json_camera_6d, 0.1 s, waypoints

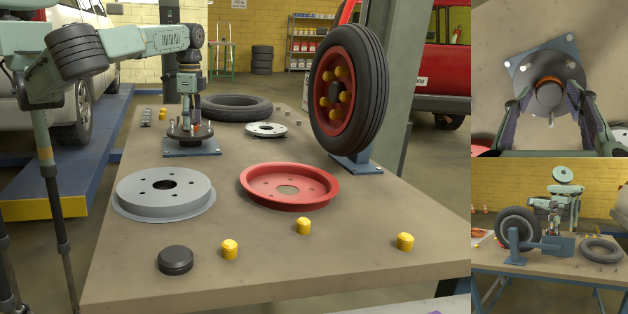R -137 -107 1046, -3 93 35, 18 -34 92, 62. Base. Camera 357, 3 -93 -35
{"arm": {"position": [-0.137, -0.107, 1.046], "rotation": [-0.984, -0.089, 0.157, 0.178, -0.345, 0.922], "gripper": 0.062}, "base": [0.000, 0.000, 0.000]}

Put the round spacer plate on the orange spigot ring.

{"arm": {"position": [-0.124, -0.141, 1.039], "rotation": [-0.877, -0.197, 0.438, 0.479, -0.300, 0.825], "gripper": 0.062}, "base": [0.000, 0.000, 0.000]}
